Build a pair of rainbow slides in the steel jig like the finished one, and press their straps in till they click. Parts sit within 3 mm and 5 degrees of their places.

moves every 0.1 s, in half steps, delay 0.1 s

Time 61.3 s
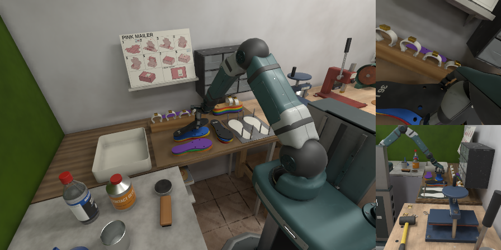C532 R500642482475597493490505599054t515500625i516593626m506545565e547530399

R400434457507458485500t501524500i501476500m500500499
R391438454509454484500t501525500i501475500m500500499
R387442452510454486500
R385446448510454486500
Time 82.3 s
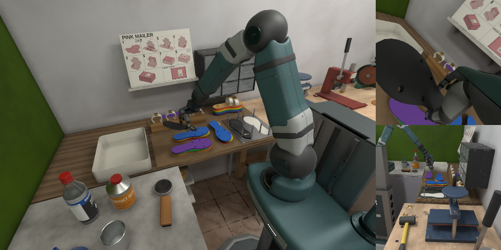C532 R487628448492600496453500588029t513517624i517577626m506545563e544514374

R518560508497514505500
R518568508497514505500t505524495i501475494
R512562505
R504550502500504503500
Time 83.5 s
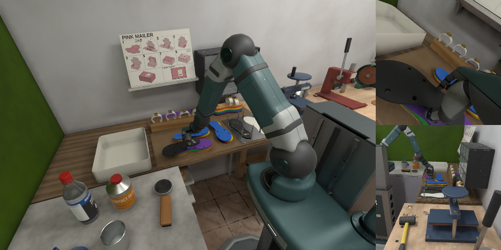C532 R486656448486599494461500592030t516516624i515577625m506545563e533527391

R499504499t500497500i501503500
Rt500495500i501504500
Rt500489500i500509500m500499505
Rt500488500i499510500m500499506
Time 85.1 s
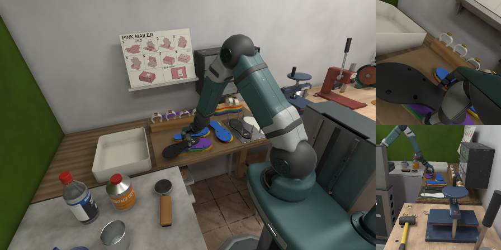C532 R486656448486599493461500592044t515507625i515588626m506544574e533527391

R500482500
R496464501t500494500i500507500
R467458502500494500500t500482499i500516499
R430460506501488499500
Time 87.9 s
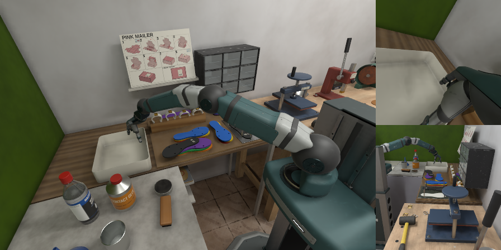C532 R420640448492599491426500567069t515490624i515604624m506544574e520564391

R500498500 B434499521
B432499523
R499500498 B432499523
B433498522
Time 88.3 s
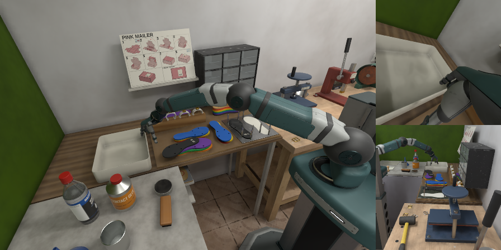C532 R442640444492599490422500562069t515490624i515604624m506544574e546564393

B436499522
B440499518
B446499517
R500500500 B454499516
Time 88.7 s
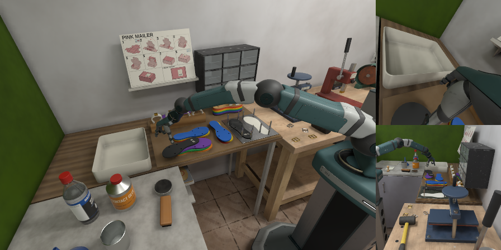C532 R462640441492599489418500557069t515490624i515604624m506544574e568564396

B464499512
B473500508
B483500504
hold
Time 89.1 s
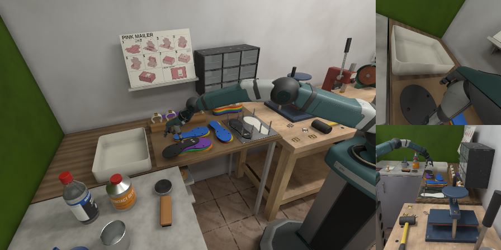C532 R472640440493599489417500555069t515490624i515604624m506544574e579564399

R497502499
hold
hold
hold
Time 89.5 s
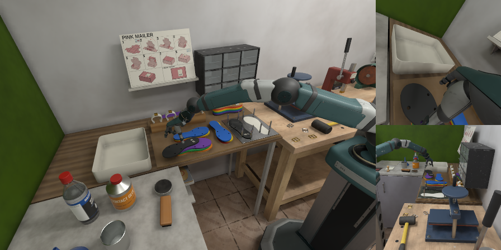C532 R472640440493599489416500555069t515490624i515604624m506544574e579564398

hold
hold
R497516499
R496534500
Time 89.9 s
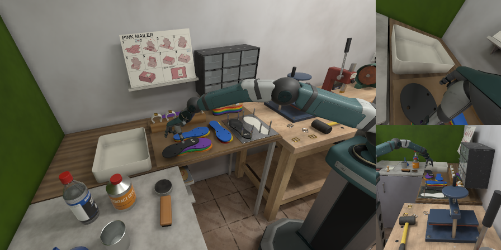C532 R471641440493599489416500555069t515490624i515604624m506544574e579565399

R490552499
R486560499500500500500
R491554500
R497542499
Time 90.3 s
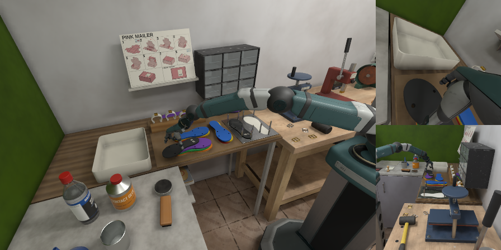C532 R469653440493599489416501555069t515490624i515604624m506544574e577575399

R500526500
R500516500
R500506500
hold
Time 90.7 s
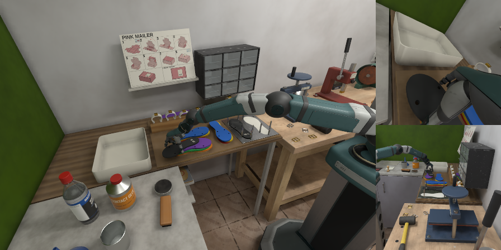C532 R469657440493599489416500555069t515490624i515604624m506544574e576577399

hold
Rt500507501i500495501
hold
Rt500506500i500494500
Rt500503501i500496501
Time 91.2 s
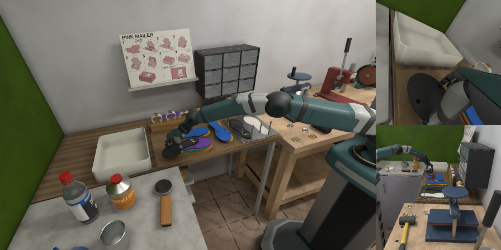C532 R469657440493599489416500555061t515495624i515599625m506544574e576577399

Rt500513502i500487502m500500498
Rt501523503i501477503m500500497
Rt501527502i501474502m500500497
R500496500t500526501m500500497
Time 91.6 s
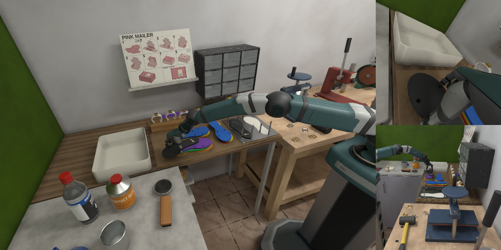C532 R469656440493599489416500555057t515498625i515595626m506544571e576577399

R500494500i501475501m500500497
Rm500500497
Rt501524501m500500497
hold
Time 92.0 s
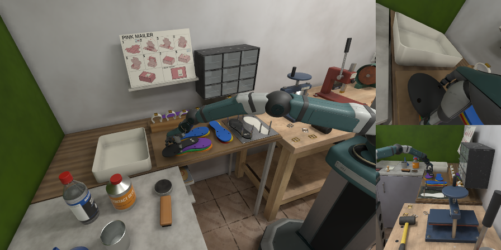C532 R469656440493599489416500555055t515499625i515594626m506544567e576577399

Rm500500497
R500496500
R500480500m500500497
R500462500
R502446499
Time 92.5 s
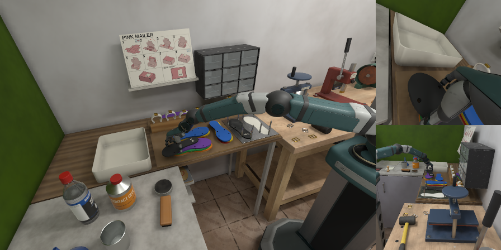C532 R469653440493599489416500555055t515499626i515594627m506544564e577574399

R510440501500502500500m500501499
R543444510498508501500
R581450521496514500500
R610456527496518500500
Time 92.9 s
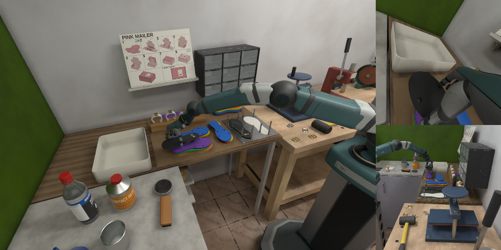C532 R475642441492599488418500558055t515499626i515594627m506545563e583557399

R621462530494520501500
R622468532494522501500
R622468532494522501500
R624470533496522500500
